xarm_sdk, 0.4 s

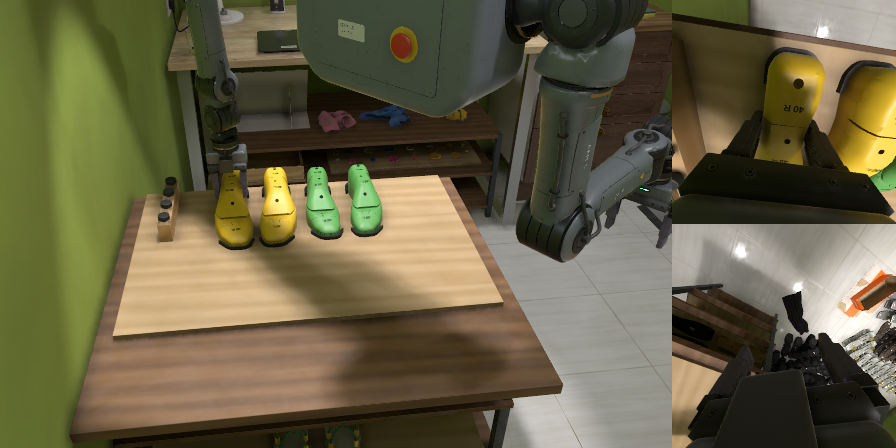R 425 -276 162, 0 0 -100, 0 -100 0, 94. L 68 586 65, 0 -1 -100, 73 -68 1, 58. Base. Camera -768 -568 892, 61 57 -55, 68 -73 -1
right.set_servo_cartesian([424.7, -276.5, 162.3, -180.0, 0.0, 0.0])
right.set_gripper_position(850)
left.set_servo_cartesian([67.5, 586.4, 65.2, 179.4, 0.4, 47.1])
left.set_gripper_position(522)
base.move(0.0, 0.0, 0.0)

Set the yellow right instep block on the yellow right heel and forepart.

left.set_servo_cartesian([67.8, 586.3, 63.0, 179.4, 0.4, 47.2])
left.set_gripper_position(655)
base.move(0.0, -0.1, 0.0)
